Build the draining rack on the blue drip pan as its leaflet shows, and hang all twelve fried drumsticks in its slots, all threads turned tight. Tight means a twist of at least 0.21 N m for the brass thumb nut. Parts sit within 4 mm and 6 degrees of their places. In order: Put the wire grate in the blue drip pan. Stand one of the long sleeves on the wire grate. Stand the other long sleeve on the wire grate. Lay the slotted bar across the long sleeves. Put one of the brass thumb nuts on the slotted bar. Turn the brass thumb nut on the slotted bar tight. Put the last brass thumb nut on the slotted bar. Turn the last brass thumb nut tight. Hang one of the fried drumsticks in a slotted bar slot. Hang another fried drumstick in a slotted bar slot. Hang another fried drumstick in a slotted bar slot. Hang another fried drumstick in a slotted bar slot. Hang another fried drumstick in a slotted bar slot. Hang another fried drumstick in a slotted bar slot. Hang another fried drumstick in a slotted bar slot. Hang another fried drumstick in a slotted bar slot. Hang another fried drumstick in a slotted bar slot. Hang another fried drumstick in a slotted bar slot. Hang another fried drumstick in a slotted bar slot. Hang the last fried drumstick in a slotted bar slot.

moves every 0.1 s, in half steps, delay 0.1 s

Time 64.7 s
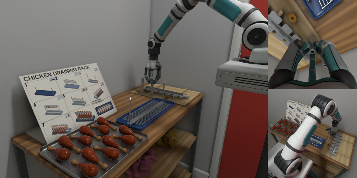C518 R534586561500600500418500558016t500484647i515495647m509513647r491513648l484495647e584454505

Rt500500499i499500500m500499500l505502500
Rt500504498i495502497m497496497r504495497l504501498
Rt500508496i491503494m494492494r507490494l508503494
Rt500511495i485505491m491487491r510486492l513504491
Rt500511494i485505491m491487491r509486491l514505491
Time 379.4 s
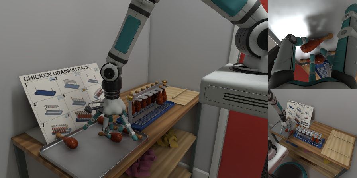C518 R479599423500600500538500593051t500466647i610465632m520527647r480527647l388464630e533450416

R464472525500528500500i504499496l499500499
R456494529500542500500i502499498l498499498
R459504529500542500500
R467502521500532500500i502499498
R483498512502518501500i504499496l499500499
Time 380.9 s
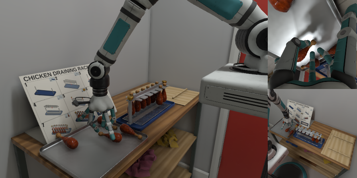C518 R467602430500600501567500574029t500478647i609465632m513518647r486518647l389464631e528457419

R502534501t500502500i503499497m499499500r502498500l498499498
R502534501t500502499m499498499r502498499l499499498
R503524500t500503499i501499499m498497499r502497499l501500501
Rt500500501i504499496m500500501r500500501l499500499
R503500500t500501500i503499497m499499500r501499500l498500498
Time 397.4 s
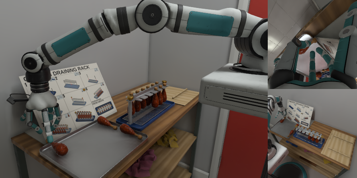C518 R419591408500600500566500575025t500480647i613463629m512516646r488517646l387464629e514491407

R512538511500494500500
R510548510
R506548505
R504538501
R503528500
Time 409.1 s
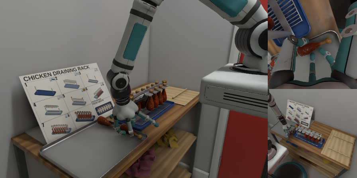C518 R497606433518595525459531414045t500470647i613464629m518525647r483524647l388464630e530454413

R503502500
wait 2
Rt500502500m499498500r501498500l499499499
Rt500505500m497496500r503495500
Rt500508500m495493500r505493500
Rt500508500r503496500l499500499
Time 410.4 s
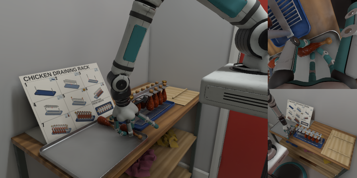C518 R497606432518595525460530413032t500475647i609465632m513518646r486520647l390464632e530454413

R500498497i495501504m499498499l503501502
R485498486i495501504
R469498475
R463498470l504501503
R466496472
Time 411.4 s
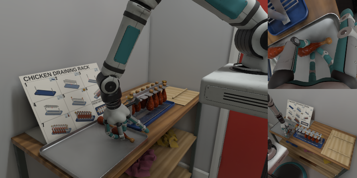C518 R489605426518595525460530413032t500476647i602467638m513518646r486520647l399467638e528457408

Rt500501500m500499500r501499500
Rt500499500m500501500r499500500
Rm501501500r499500500
Rt500499500m501501500r499501500
R502498501t500499500m501501500
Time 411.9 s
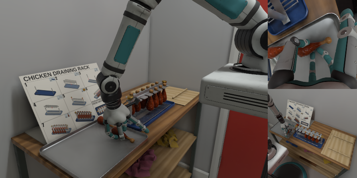C518 R489605425517595525460530413034t500474647i602467638m513519646r485521648l399467638e528457408

Rt500497500m502503500r498503500
Rt500495499i503499497m504505500r497504499l496499498
Rt500496499i507498495r498503499l493498495
Rt500498500i508497493l491498494
Ri507498494r499500500l493498494
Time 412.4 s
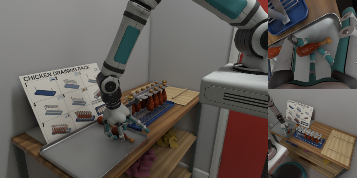C518 R489605426518595525460530413044t500469647i609464633m517524647r483525647l391465633e528457408

Ri504499497l495499496
R503494500l498499498
R507482498
R512468494l497499497
R514458491499504502500
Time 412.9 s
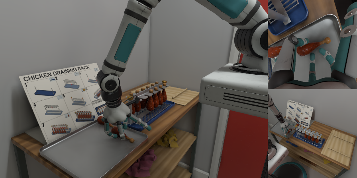C518 R490602425517595525460530413045t500470647i612464630m518524647r482525647l388464630e530454408

R518456489495508506500
R524472488489518514500i501500499
R530488487483530520500
R530498487479536522500l497499497
R528500489479534522500
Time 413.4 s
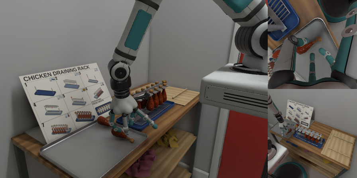C518 R496596421508599511440513421045t500470647i613464629m518524647r482525647l389464631e538444411

R523498490482526517500
R518498493487518510500
R510500497492510504500
hold
R503498500
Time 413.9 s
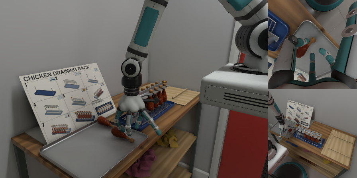C518 R499597419500600500428500431045t500470647i613464629m518524647r482525647l388464630e541441414

hold
hold
hold
R500518503500498500500t500504500m498497500r503497500l499500499
R499534504500496500500t500506500m497496500r504496500
R499524502r504495500
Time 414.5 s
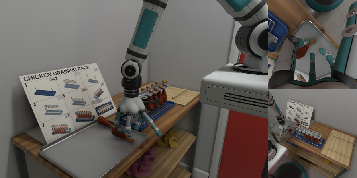C518 R498600420500600500429500430040t500473647i613464629m516522647r484523647l389464631e538444414

R502510501t500506500m497496500r503495500
R504518501t500505500m497496500r503495500
R503532500t500502499m499499499r501498499
R500532500t500505498i497501503m497496498r503496498l500500499
R502524501t500501500i500499500m499498500r501499500l498499497
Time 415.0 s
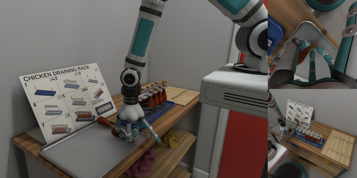C518 R498607420501600500429500430027t500479646i613464629m513518646r487517646l389464631e534449415

R504512501l497499497
Ri501500499l498499498
R503498500
Rl496499496
Rt500502500m499499500r501498500l497499497
Rt500505500m497496500r503496500
Rt500505500
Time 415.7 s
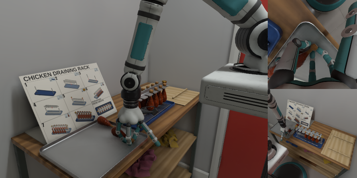C518 R498609420500600500429500430022t500481647i613464629m512516647r489515647l390464632e533450415

Rt500506500m497496500r503496500
Rt500500499m500500499r503495499
Rt500503499m498498499r501498499
Rt500506497i498500502m497495497r503496497l498499498
Rt500508496i494502505m496494497l502501501
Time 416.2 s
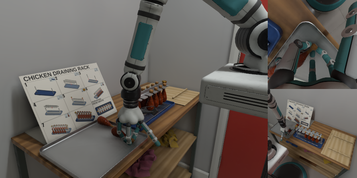C518 R498609420500600500429500430017t500483647i613464629m510515647r491512647l390464632e533450415

Rl504501503
Ri494502505r502496498l505502504
R502494501i494502505l503501502
R502476501i494502505
R500454503i494502504l499500499
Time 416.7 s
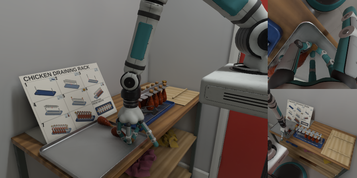C518 R498606420500600500429500430017t500484647i603467638m510514647r491513647l401468641e534449415

R495432506i494502504
R488416509
R486408512i495501503m499493497
R488406513500502500500
R491404516500512500500
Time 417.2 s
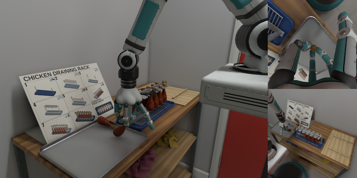C518 R495582422500600500428500431015t500484647i596469642m510514647r492511646l402469641e548435414

R497404518500526500500t500506497i497501501
R511430518500546500500
R525462516500564500500
R531480515500572500500
R532484514500574500500
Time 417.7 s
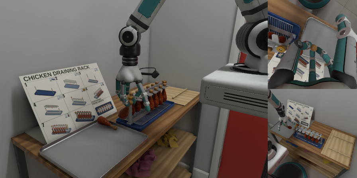C518 R499569427500600500403500477015t500484647i593470643m511514647r492511646l402469642e561427414

R532486514500574500500
R534486515500574500500
R532486517500574500500
R534488518500572500500
R533488522501572498500
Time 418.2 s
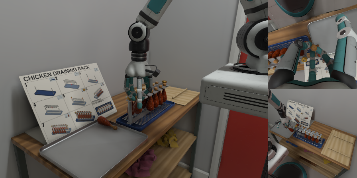C518 R508566432500600500411500546015t500484647i593470643m511514647r492511646l402469642e569424415

R532488527501574498500
R533490532500574500500r500498499
R534492538500574500500
R534494545502572501500
R535496553500572500500
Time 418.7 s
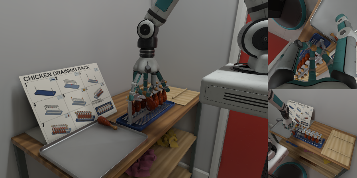C518 R516564442500600500462500592015t500484647i593470643m511514647r492511646l402469642e575422417

R532498564500574500500
R531502573501574498500
R531510573501572498500
R530518570501572498500
R525528556503568500500
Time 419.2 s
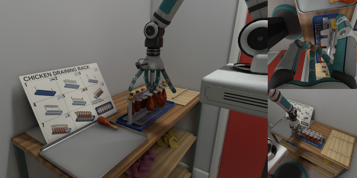C518 R523566460500600499524501597015t500484647i593470643m511514647r492511646l402469642e574423424

R519534542502562501500
R507536528502544501500m497493496r501499499
R497530520500526500500
R494516511500512500500
hold
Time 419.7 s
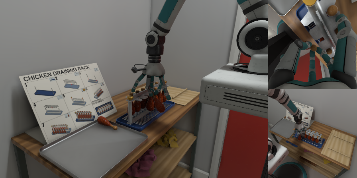C518 R524575467500600499558500582015t500484647i593470643m510514646r492511646l402469642e569428432

R503498500
hold
R502498501m498494498r500499500
R494500505t501505498i502499499m498495498r499500500l495498496
R488500509i504499498r500501500l494498495
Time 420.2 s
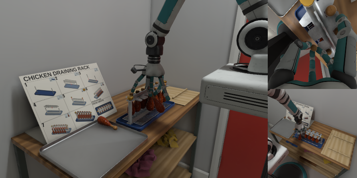C518 R523575468500600500557500582016t500484647i593470643m511514647r492511646l402469642e568428432

R484500511t500504498i505498497m498496498l493497495
R483498512i506498497l492497494
R485500514i505498497
R489502512i504499497l495498496
R495500506i503499498
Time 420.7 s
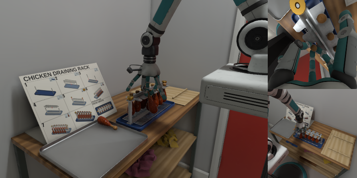C518 R518576471500600500557500582017t500484647i601467638m511514647r491512646l396466637e565430434

R499498502t500503498i503499498l496499497
Ri503499498
Rt500503499
Rt500503499m498497499
Rt500501500m499499500
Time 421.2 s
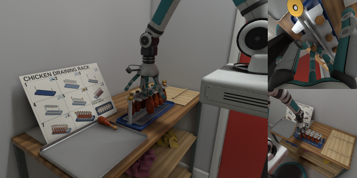C518 R518576471500600500557500582017t500484647i604466636m511514647r491513646l393465634e565430434

Rt500500499i499500501m500501500r500501500l501500501
Rt500499499r499501500
Rm501501499
Rt500499500r499502500
Rt500497500m502502500r498503500
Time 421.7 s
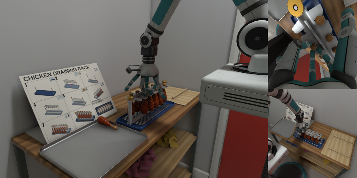C518 R518576471500600500557500582020t500482646i603466637m512516647r490514646l393465635e565430434

hold
R502494501i503499498m501501500r498502500l498499499
R503476500i506498495l496499497
R498456496500504500500i507498494l495499496
R471460476500520500500i506498495m499499500l496499496
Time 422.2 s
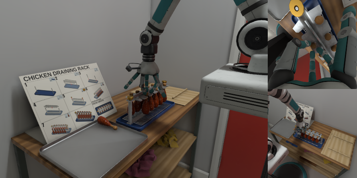C518 R518571471500600500558500581025t500479646i608465634m513517647r489516646l391464632e568428432

R440476453500538500500l497499497
R418488439500548500500i503499498
R406494435500546500500l496499496
R405508434500532500500
R407524438499510502500i501500499
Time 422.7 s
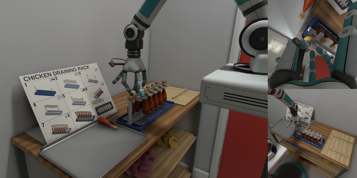C518 R493569453501600501584499554024t500479646i611464631m512516647r488516646l390465632e558431426

R421554446499478502500
R435580457499450502500
R455594469499444502500
R473592482499452502500
R491574496500470503500
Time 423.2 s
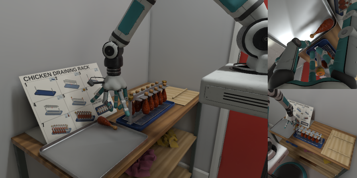C518 R479589444501600500559499581024t500479646i611464631m512516647r488516646l390465632e539446425

R504550505500488503500
R505524506
R505506504
hold
hold
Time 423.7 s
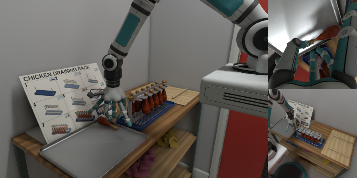C518 R479596444500600500554500584024t500479646i611464631m512516647r488516646l390465632e535450427

hold
hold
hold
hold
R503516502
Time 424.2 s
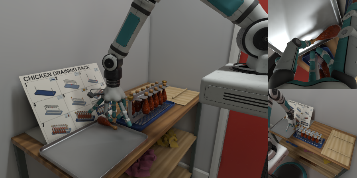C518 R479596444500600500554500584024t500479646i611464631m512516647r488516646l390465632e535450427

R503536502500502500500
R503542502
R503536502
R503524500
R501514496
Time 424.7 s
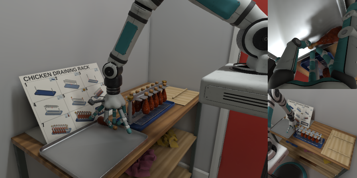C518 R479606445500600500555500583024t500479646i611464631m512516647r488516646l390465632e531457428

R496508489
R492504487
R496506492
R501508498
R503506502
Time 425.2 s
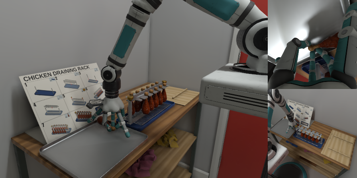C518 R478608443500600500555499583024t500479646i611464631m512516647r489516646l390465632e529459427

hold
R502500501
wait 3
Rt500503500m498497500r501498501l497499497
Rt500505500m497496500r502497501
Rm497496500r502496500
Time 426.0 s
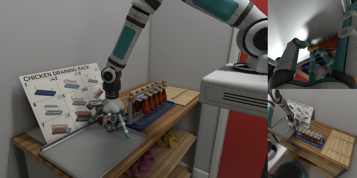C518 R478609443500600500555500583020t500482647i611464631m510514647r489515647l390465632e529459428

R503498500t500505500m497495500r503495500
Rt500502499m499498499r501498499
Rt500505497i499500500m497496497r503496497l499499499
Rt500506496i496501503m497496496r503495496l503500502
Rt500507496i495502505m496495497r504494497l505501504
R502486501t500507497i496502503m497495498l506502505
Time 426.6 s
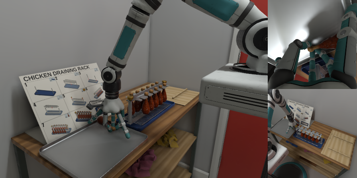C518 R478609443500600500555500583016t500483647i606465635m508512646r490514647l391464633e529459428

R502464501i498501502l506502505
R498438506i498501502m498495498l506502504
R493418510i495501503l503501502
R489408514i498501501m499496498r501494498
R488404516l503501502
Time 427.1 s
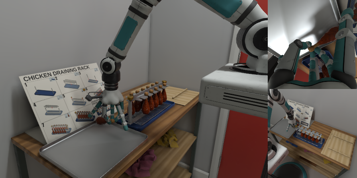C518 R476595444500600500555500583015t500483647i600467640m508511647r491513647l399467639e536449426

R492404514500490500500
R500402510500474500500
R512422504500456500500m499499499r504493496l503501502
R526458495500438500500
R536486489500426500500
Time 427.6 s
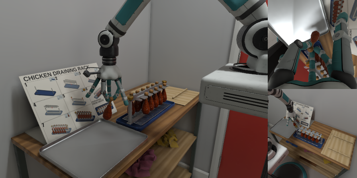C518 R476571447499600500532500595014t500484647i597469642m508509646r489514648l402468641e547438424

R538494486500424500500
R538496486498424499500m498501500
R538496486498424499500
R538496486500424500500
R541496485500424500500
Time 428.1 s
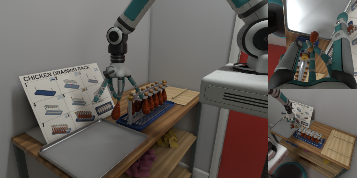C518 R487570443500600500455500589015t500484647i597469642m507510646r489514648l403468642e553433421

R540494487500424500500
R538496489500424500500
R540496490500424500500m499500500r504492495
R540496493500426500500
R539494494500426500500
